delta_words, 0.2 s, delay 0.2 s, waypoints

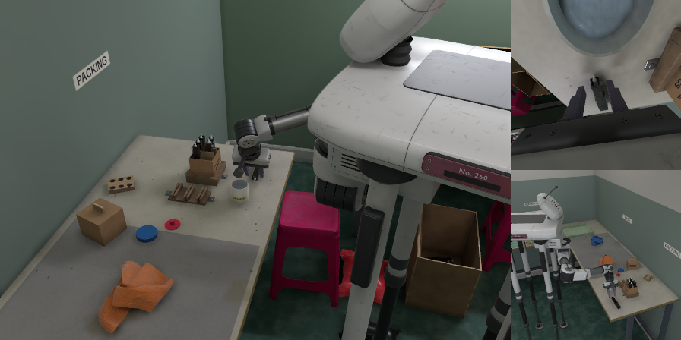R -16 883 1244, 9 91 42, -98 0 21, 38. Base. Camera 915, -1 57 82, 100 2 0

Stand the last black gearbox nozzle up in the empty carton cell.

R right 1 down 8 away 2 tipaway 0 B500500500
